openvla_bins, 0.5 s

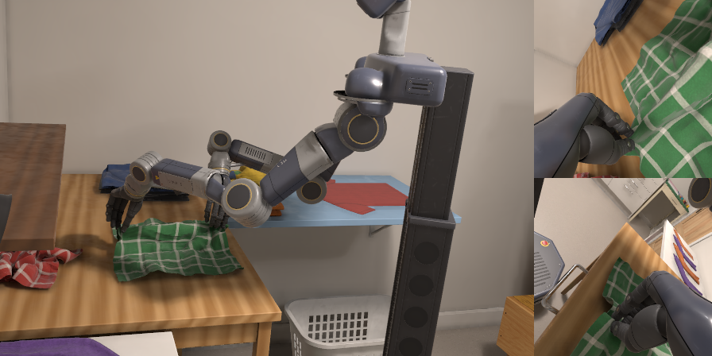R -131 132 1710, -18 96 23, 29 27 -92, 0, tips 16 34 124, 21 46 124, 2 47 125, -12 46 122, -28 49 110. L -390 132 1623, -36 91 20, 31 32 -90, 0, tips 17 -41 125, 23 -54 127, 3 -49 125, -12 -47 122, -28 -49 109. Base. Camera 1493, 9 -96 -27

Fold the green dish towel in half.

134 89 109 125 124 141 0 128 128 128 128 128 128 128 128 128 128 128 128 128 128 128 134 88 110 124 123 141 0 128 128 128 128 128 128 128 128 128 128 128 128 128 128 128 128 128 128
